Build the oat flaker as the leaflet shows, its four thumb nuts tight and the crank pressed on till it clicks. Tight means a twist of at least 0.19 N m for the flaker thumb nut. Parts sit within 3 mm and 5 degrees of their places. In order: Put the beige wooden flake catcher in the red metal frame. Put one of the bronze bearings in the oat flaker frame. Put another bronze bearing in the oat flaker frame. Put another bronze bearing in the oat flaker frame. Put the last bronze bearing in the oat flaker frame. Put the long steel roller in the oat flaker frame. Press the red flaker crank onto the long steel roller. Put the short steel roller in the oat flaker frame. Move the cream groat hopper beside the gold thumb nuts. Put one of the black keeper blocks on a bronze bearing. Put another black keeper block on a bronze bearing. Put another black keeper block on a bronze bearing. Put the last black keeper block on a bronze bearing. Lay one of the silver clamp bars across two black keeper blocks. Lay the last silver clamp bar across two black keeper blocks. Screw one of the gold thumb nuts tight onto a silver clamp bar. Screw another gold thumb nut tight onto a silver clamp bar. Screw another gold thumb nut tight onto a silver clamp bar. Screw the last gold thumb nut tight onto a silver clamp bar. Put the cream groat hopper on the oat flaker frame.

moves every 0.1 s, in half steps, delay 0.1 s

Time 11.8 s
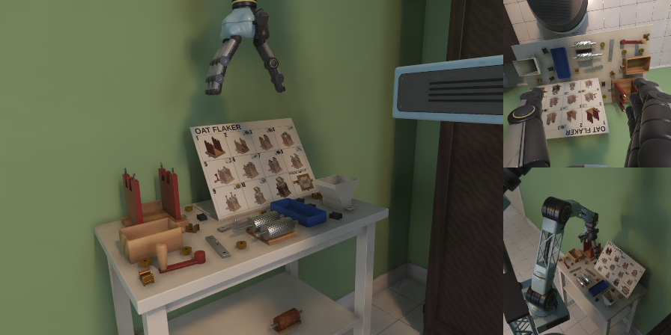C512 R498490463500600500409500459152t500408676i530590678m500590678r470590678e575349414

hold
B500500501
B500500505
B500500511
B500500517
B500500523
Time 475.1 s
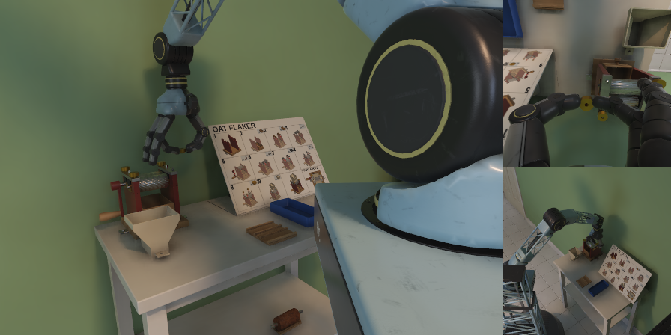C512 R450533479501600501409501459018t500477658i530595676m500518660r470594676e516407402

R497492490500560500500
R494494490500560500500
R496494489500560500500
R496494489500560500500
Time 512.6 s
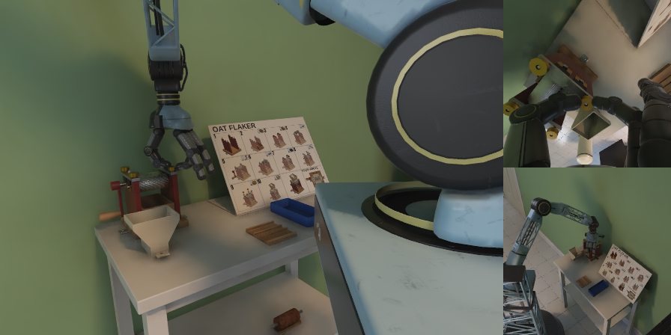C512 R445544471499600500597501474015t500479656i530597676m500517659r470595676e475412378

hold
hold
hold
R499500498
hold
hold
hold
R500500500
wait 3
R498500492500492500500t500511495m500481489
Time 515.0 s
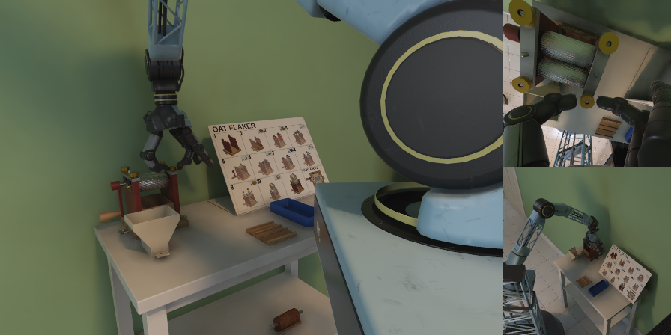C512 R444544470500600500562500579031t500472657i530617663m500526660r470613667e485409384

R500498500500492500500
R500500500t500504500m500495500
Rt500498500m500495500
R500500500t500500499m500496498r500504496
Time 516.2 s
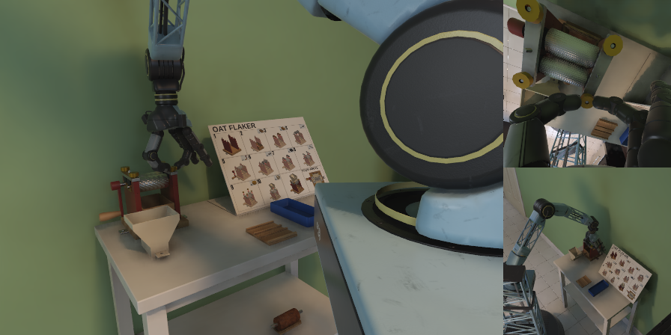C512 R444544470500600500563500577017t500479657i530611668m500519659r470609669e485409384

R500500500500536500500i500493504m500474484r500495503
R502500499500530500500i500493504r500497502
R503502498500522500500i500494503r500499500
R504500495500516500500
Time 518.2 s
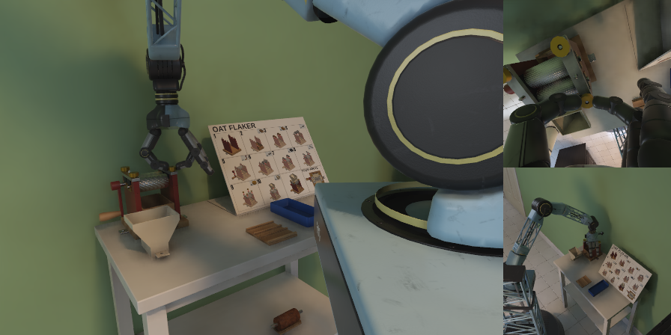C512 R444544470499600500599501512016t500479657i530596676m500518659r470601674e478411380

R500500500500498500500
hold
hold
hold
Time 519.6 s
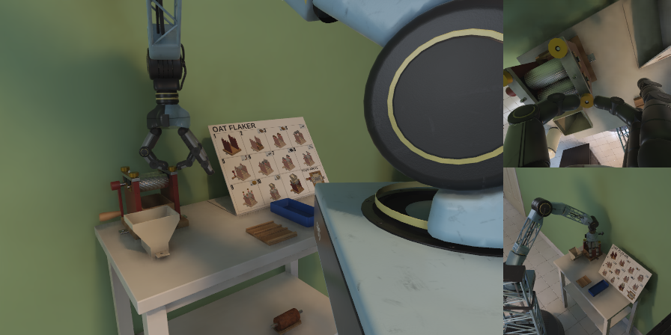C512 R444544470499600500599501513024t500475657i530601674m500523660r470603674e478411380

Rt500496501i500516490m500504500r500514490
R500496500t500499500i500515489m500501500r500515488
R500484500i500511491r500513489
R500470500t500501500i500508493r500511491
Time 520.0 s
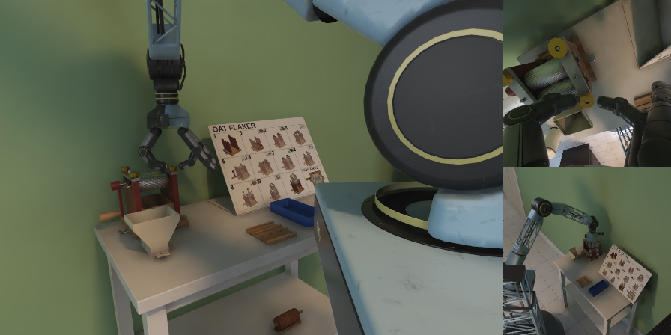C512 R444542471499600500599501512032t500471657i530620661m500526660r470617664e479410379

R502464499
R502468499
R500480500r500504496
hold
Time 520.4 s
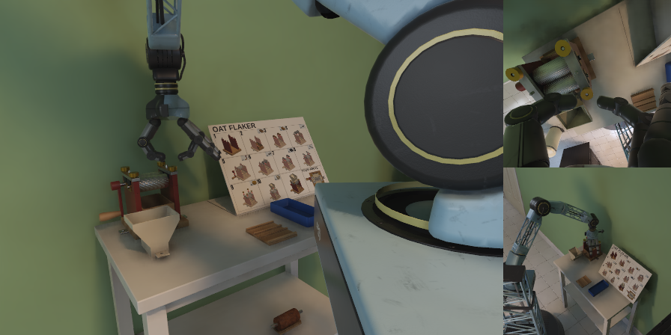C512 R444536470499600500599501512031t500472658i530624657m500526660r470623659e480407377

hold
R500500500r500504496
Rt500500501m500500501
Rt500493508i500496504m500507507r500500499
Rt500476518i500485512m500527518r500489508
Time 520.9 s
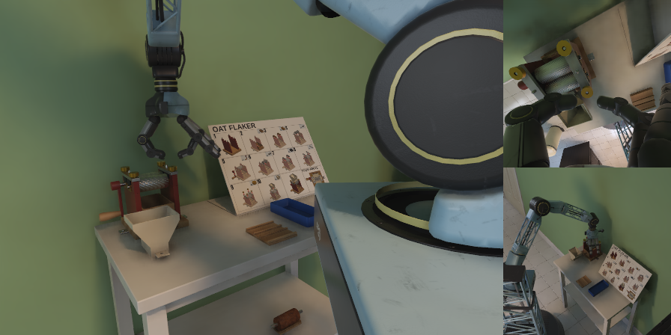C512 R444536470499600500599501512038t500468662i530623659m500530664r470619662e480407377

Rt500454520i500474518m500549519r500477515
Rt500445511i500476515m500554510r500480512
Rt500461503i500480510r500488506
Rt500479498i500488505r500498500
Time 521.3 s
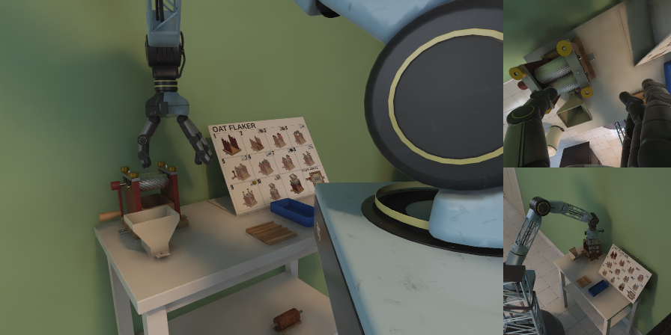C512 R444536470499600500599501512148t500415678i530595676m500586679r470591680e480407377

Rt500489497m500506498r500503497
Rt500494498m500503499
R501498497500498500500t500498499i500497501m500499500r500499498
R503484486500486500500t500504500i500494501m500495500r500496498
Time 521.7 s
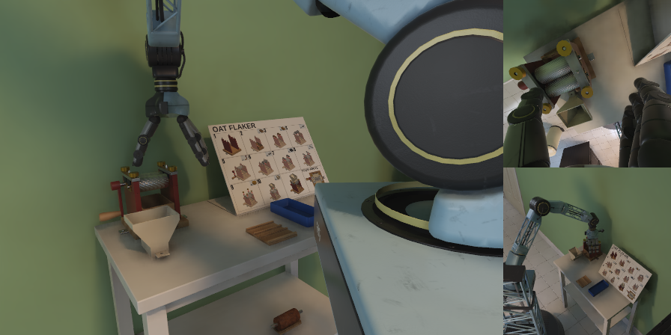C512 R444536470499600500599501513152t500408676i530591678m500590678r470590680e481407377

R508472474500472500500t500508500i500491500m500491500r500492498
R512474458500456500500t500510500i500490500m500490500r500492498
R511484449500446500500t500510499i500490499m500490499r500492498
R512494446501444497500t500508499i500490499m500490499r500491499
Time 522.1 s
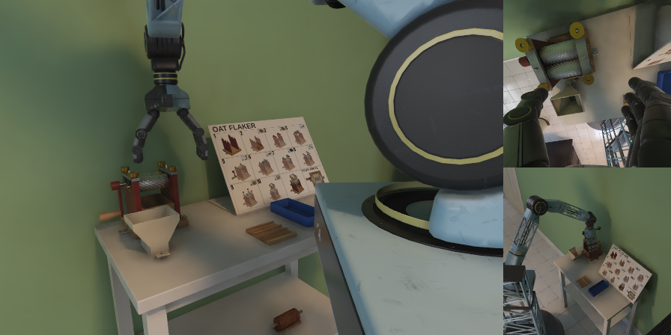C512 R447531462499600500590501543135t500419677i530578678m500577678r470578679e487400372

R508498448501442497500t500507499i500489499m500490499r500491499
R507504449500442500500t500506499i500489500m500489500r500490500
R505506455500442500500t500507499i500489500m500489500r500490500
R504508456499442498500t500507500i500494501m500494501r500489501
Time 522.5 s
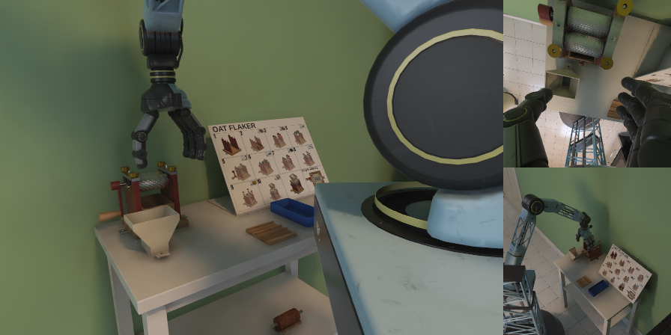C512 R448532450500600501558500581111t500428676i530563678m500563678r470565678e493395368

R501510455499442498500t500508500i500494500m500495500r500495500
R499514456500442500500t500509500m500497500r500495500
R496516458500444500500t500500501i500499500m500498500r500499500
R492520460500444500500t500507501i500494500m500493500r500494500
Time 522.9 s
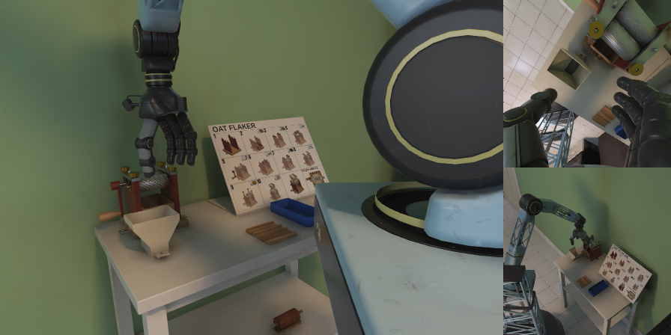C512 R448535442500600501523499597102t500434676i530560678m500560678r470560678e497392366

R487522463500442500500t500501500i500499500m500499500r500499500
R485528467500442500500t500505499
R478534471500442500500t500506500i500498500m500499500r500498500
R473542479500444500500t500502500i500501500m500501500r500501500
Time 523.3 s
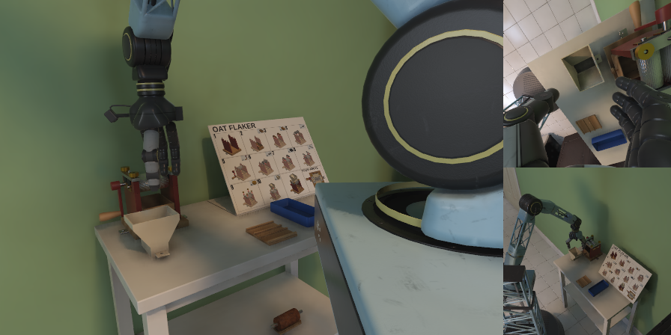C512 R444541434500600501478499598096t500438676i530558678m500558678r470558678e497393368

R472546489500446500500t500501500m500501500e489522537
R479546496498456501500e491524538
R487538501498468501500e490520530
R493524500500482500500
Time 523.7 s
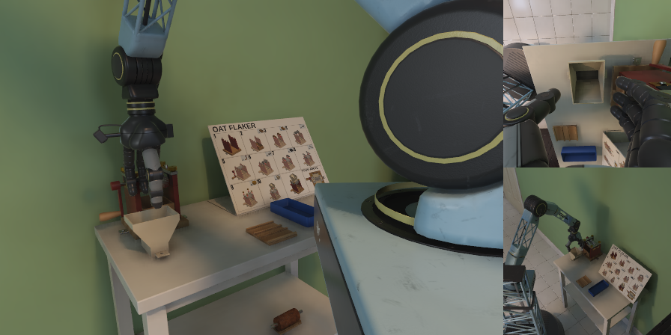C512 R439551433500600500445500583096t500439676i530558678m500558678r470559678e494397375

R497510499
R500504500501498502500
hold
hold
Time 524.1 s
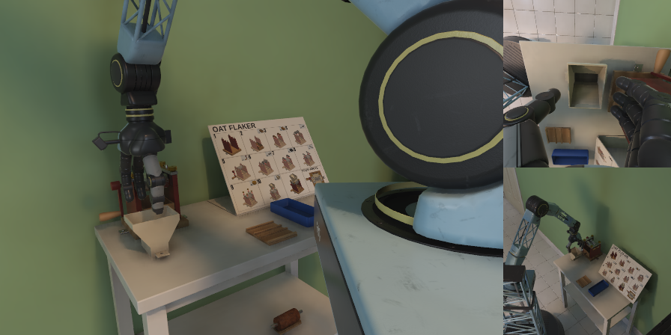C512 R439552433500600501443499582096t500439676i530558678m500558678r470559678e494398375

hold
hold
R502522499
R503544498
R502552499
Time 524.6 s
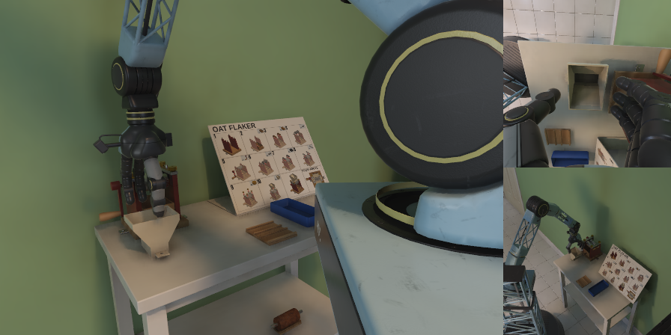C512 R439557433500600501443499582096t500439676i530558678m500558678r470559678e492400377

R500544500
R500530500
R500518500t500501500i500498500m500498500r500498500
R500508500t500505500i500495500m500495500r500495500
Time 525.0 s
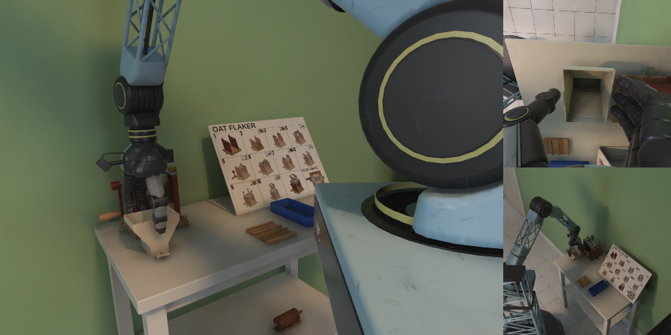C512 R439564433500600501443499583096t500439676i530558678m500558678r470559678e489404380

R500504500
Ri500495500m500495500r500495500
Ri500495500m500495500r500495500
Rt500502500i500495500m500495500r500495500
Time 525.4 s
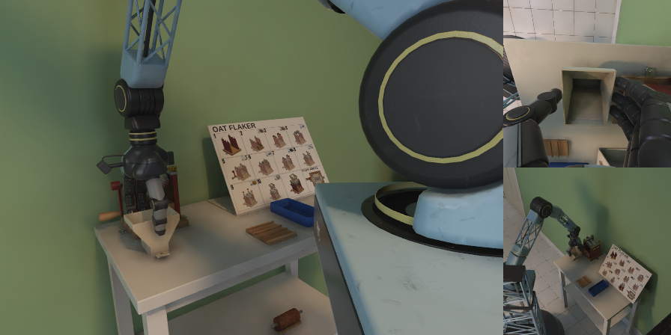C512 R439565433500600501443499582086t500443676i530553678m500552678r470553678e489404381

Rt500502500i500495500m500495500r500495500
Rt500504500i500495500m500495500r500495500
Rt500505500i500495500m500495500r500495500
Ri500495500m500495500r500495500
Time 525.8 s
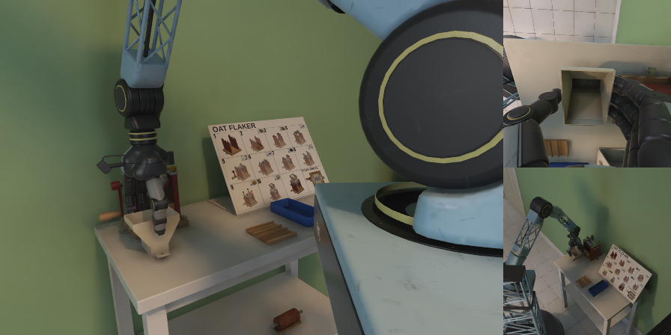C512 R439565433499600501443499583077t500446676i530546678m500546678r470547678e489404381

Rt500500499i500499500m500499500r500499500
Rt500509499i500496499m500496499r500496499
Rt500519498i500492499m500492499r500492499
R499496498t500526496i500488498m500488498r500488498
R500482500i500488499m500488499
R500466500t500525496i500486498m500486498r500486498
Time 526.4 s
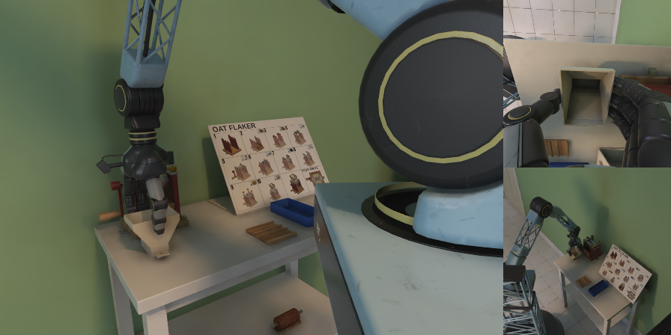C512 R439562433500600501443499582074t500449676i530546678m500546678r470546678e489403380

R500450500500506500500
R500438500500514500500
R499430505500528500500
R499428510500542500500
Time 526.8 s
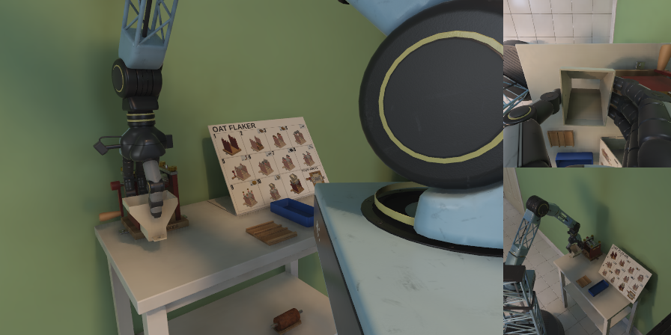C512 R439551433499600501453499589074t500448676i530546678m500546678r470546678e493397374

R498432515498552501500
R495436519498554501500
R496440524500556500500
R495444526500556500500
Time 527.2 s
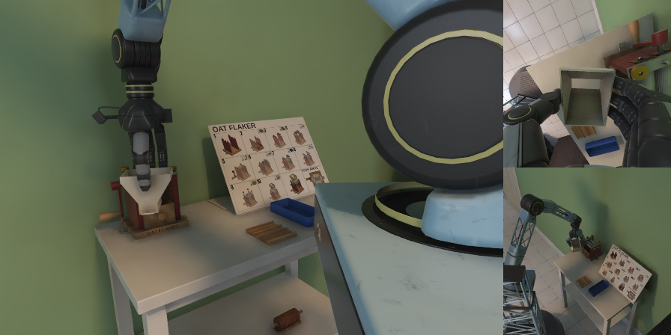C512 R438536437499600501493499600074t500448676i530546678m500546678r470546678e495393367

R494448529500554500500
R495452534499554498500
R494454536499556498500
R492456540500556500500e491504501
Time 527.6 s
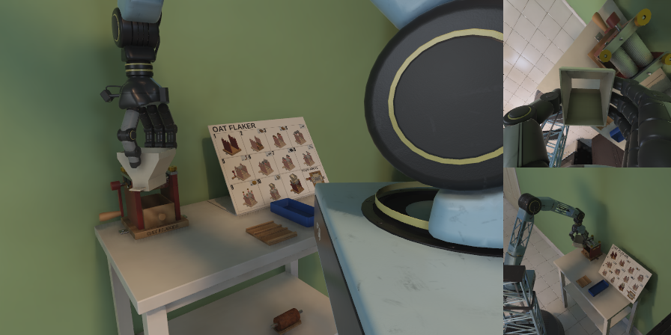C512 R437526444500600501535499594074t500448676i530546678m500546678r470546678e493393364

R493456546502556499500e490508506
R493458554502554499500
R490468557500552500500
R490482560500548500500
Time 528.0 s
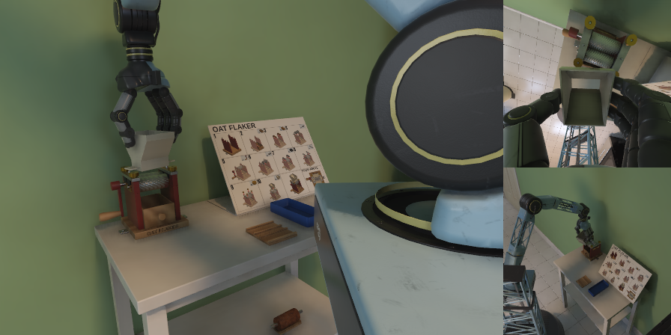C512 R435517456500600501571499571074t500448676i530546678m500546678r470546678e490396367

R494508544500534500500
R496528521500518500500
R500524507503508501500
R499510503503504501500
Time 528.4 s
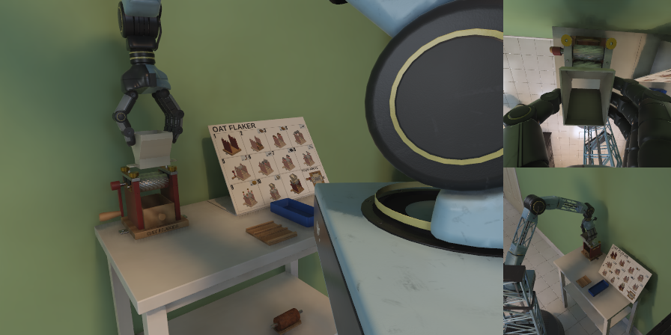C512 R434521462501600501582499557074t500448676i530546678m500546678r470546678e485401370

hold
R500500500
hold
hold
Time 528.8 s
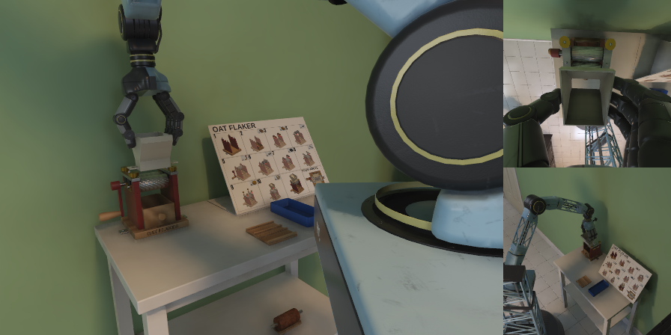C512 R434521462500600502583499556074t500448676i530546678m500546678r470546678e485401370

hold
R487500517
R473500537
R468502547
R472502543
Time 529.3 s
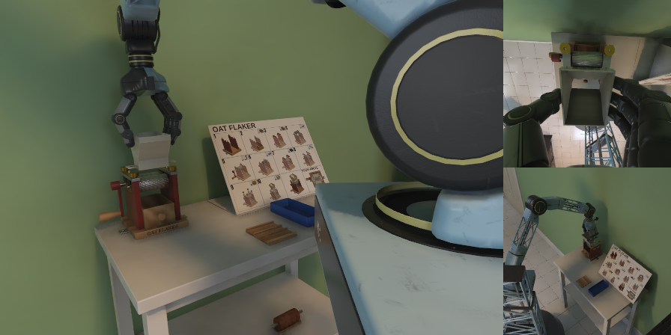C512 R430521469501600502582498557074t500448676i530546678m500546678r470546678e481405375

R483506526498500501500
R494510509
R500508500
hold
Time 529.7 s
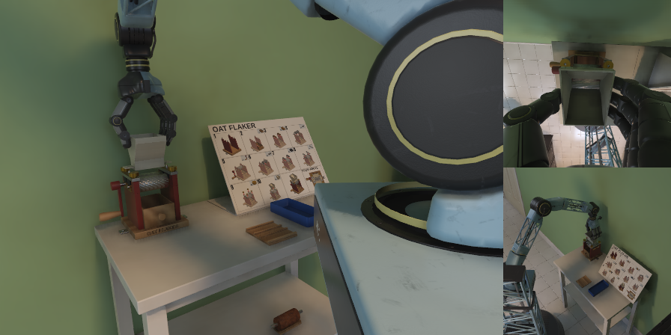C512 R428523472501600501582499557074t500448676i530546678m500546678r470546678e479409378

hold
hold
hold
R500502500
R500506500
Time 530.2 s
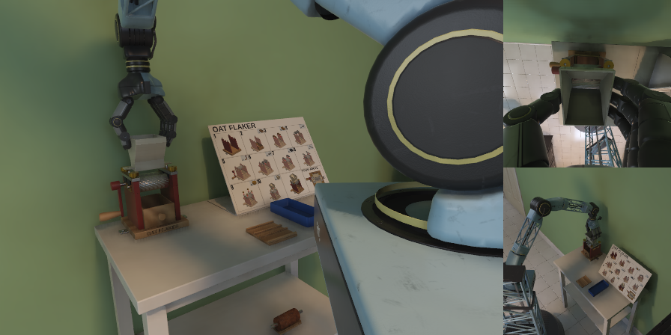C512 R428523472500600501582499557074t500448676i530546678m500546678r470546678e479409378

R500508500
R502508499
R502508499
R500508500
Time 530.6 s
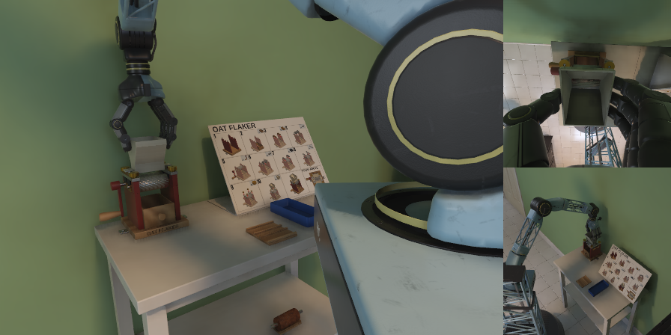C512 R428525472500600501582499557074t500448676i530546678m500546678r470546678e479410379

R500508500
R500506500
R500506500
R499504498
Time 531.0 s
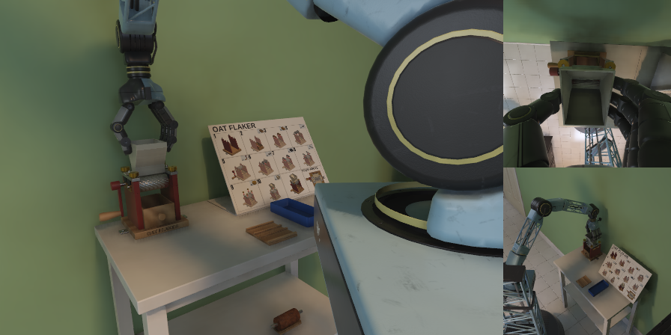C512 R428527472500600501582499557074t500448676i530546678m500546678r470546678e478410379

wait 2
Rt500519498i500490499m500489499r500490499
Rt500506500i500496500m500496500r500496500
Rt500499500i500501500m500501500r500501500
hold
Ri500501500m500501500r500501500
Rt500499500i500501500m500501500r500501500
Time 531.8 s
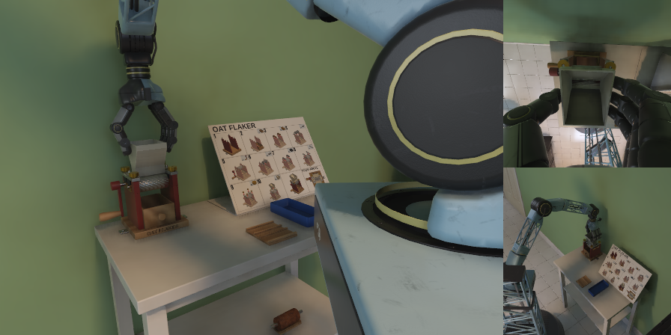C512 R427527472500600501582499557078t500446676i530548678m500548678r470548678e478410379

R500500500t500497500i500503500m500503500r500503500
Rt500493500i500509500m500509500r500509500
Rt500490500i500511500m500511500r500511500
Rt500492500i500510500m500510500r500510500
Rt500496500
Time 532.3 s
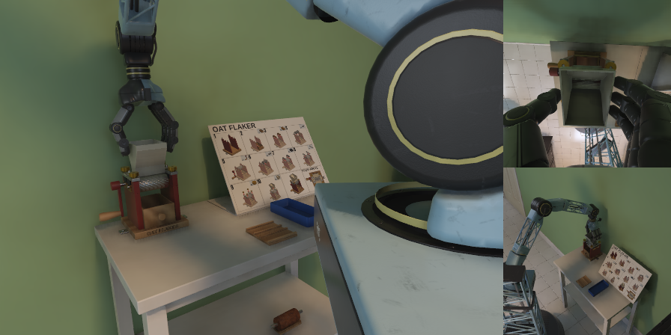C512 R427527472500600501582499557094t500439676i530556678m500556678r470557678e478410379

Rt500502500i500501500m500500501r500500501
Rt500499500i500502500m500502500r500502500
Rt500498500i500503500m500503500r500503500
hold
hold
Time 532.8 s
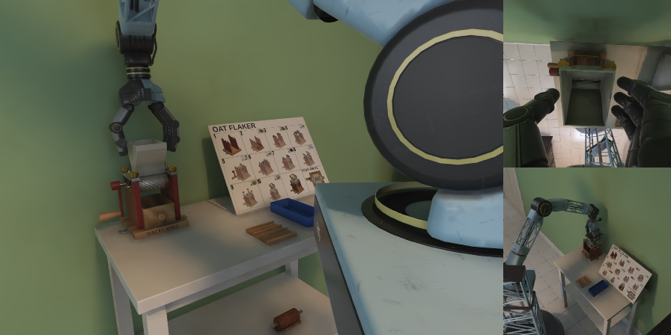C512 R427527472500600501582499557103t500436676i530562678m500562678r470562678e478410379

hold
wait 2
R502482499
R503462501
R510444505
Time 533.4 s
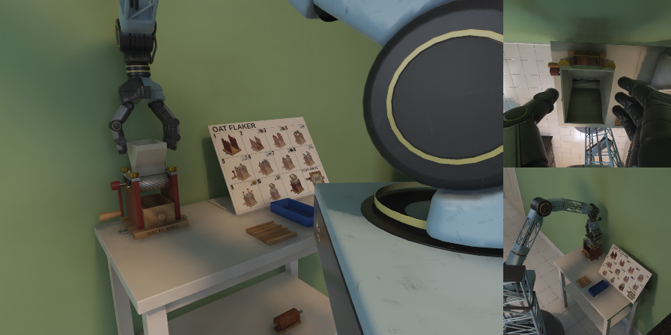C512 R428522472500600501582499557103t500436676i530562678m500562678r470562678e479409378

R521436515502498499500
R552448539503498501500
R583468560505498504500
R599480571505498504500
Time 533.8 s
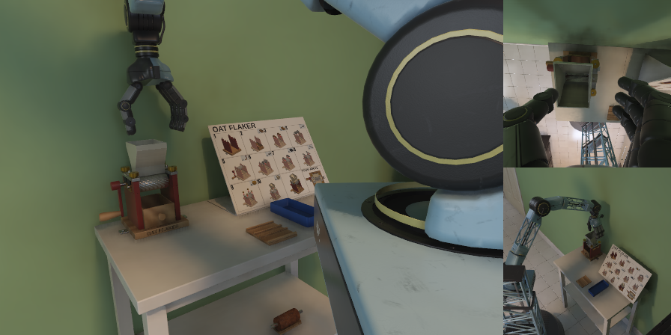C512 R441512482499600504582499558103t500436676i530562678m500562678r470562678e486405379

R599482571505498504500
R595484569506498506500
R597486572508496505500
R599486571509496506500
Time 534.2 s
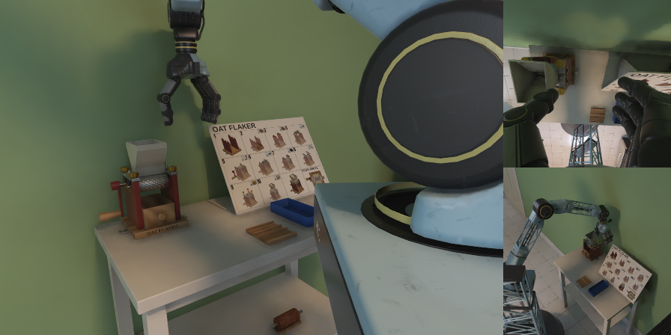C512 R463509498495600508580499560103t500436676i530562678m500562678r470562678e496403386

R598486569509498506500
R601488570509498506500
R599490571509496506500
R599492571509496506500
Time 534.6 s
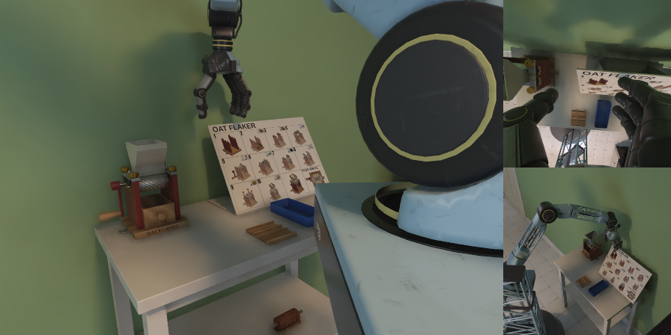C512 R484506513489598514578500562103t500436676i530562678m500562678r470562678e507404393

R599492571511496507500
R599494571511496507500
R598496569510496508500
R599498571510496508500
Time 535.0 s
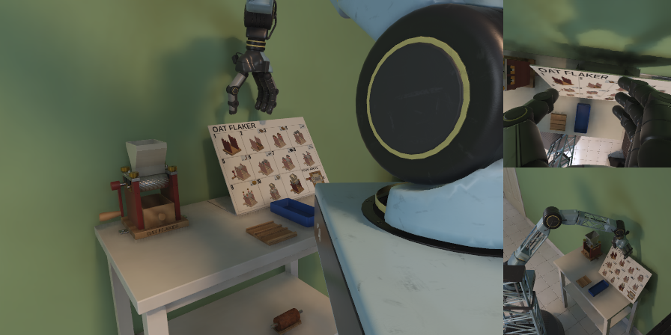C512 R503505527484597519576500564103t500436676i530562678m500562678r470562678e518407402

R601498570510496508500
R601502570510496508500
R599504571510498508500
R599508571511498510500
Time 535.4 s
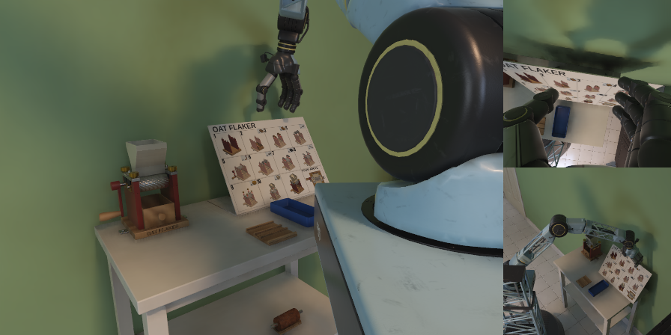C512 R528506545477594525574500567103t500436676i530562678m500562678r470562678e532414413

R599510571511496510500
R601514570510496508500
R598522569509498506500
R595530569509498506500
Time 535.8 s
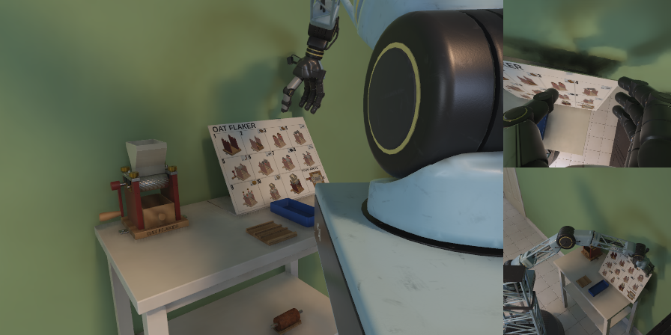C512 R547509558472591529573500569103t500436676i530562678m500562678r470562678e547427425

R591536566508498509500
R582544558507498508500
R570550551508498505500e569594538
R557560545508498505500e562596533
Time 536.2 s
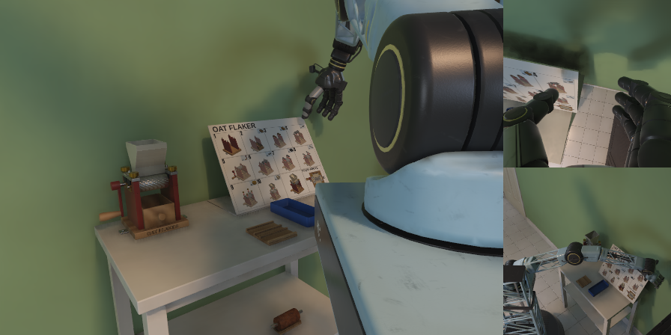C512 R566519572467588533571500571103t500436676i530562678m500562678r470563678e563449436

R552576536506498506500
R535582528505498504500
R519570516505500504500
R506546506
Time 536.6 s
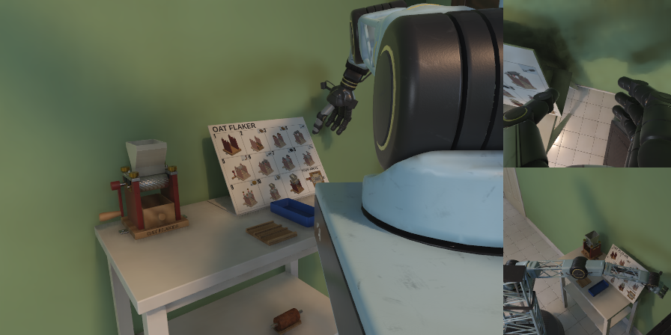C512 R573534577464587534570500572103t500436676i530562678m500562678r470563678e571468441

R503522501
R500510500
hold
hold
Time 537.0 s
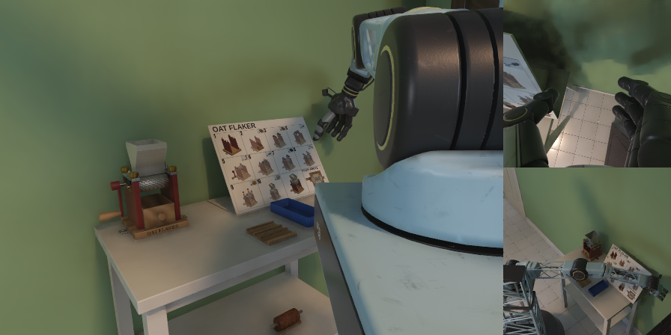C512 R573537578464586535570500571103t500436676i530562678m500562678r470563678e571469441

hold
hold
hold
R501518497
R502536496
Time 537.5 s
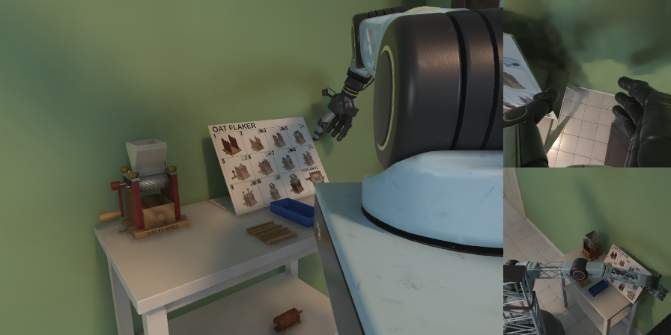C512 R574540577464586535570500571103t500436676i530562678m500562678r470563678e571468441

R504550495
R503550493
R498538492
R493520492
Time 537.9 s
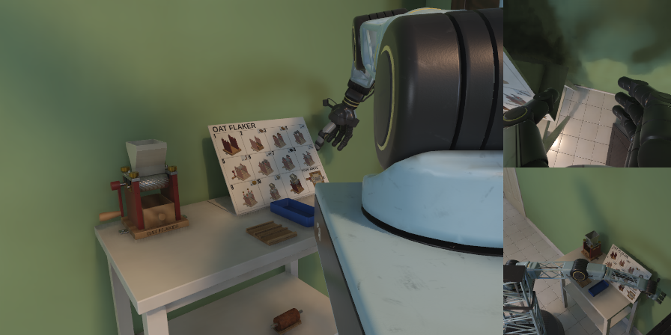C512 R574549576464586535570500571103t500436676i530562678m500562678r470563678e571469441

R487506489
R485500486
R478498483
R470498478
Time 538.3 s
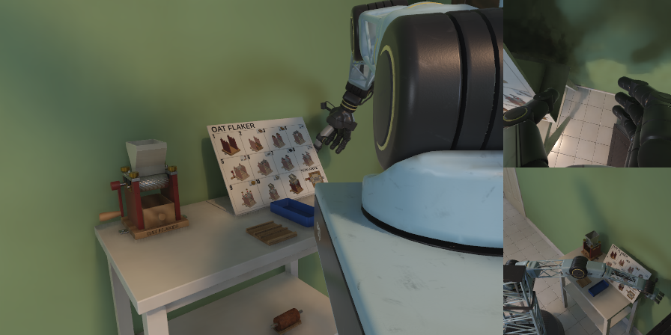C512 R571550574464586536570500571103t500436676i530562678m500562678r470563678e569462440

R467500476t500499500
R467498476
R467498476
R470498478
